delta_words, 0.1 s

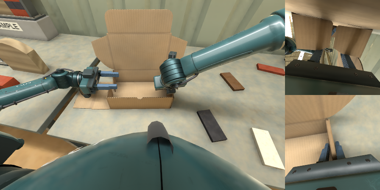R 114 377 358, 15 83 54, 98 -19 1, 20. L -113 326 343, 100 5 3, -2 -5 100, 57. Base. Head 6 51. Camera 1257, 0 78 63, 100 0 0

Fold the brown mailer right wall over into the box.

R right 5 down 16 away 1 tipnear 1 cw 1 tipright 1 open 10 L down 15 tipleft 1 open 2 B500500500 E500500
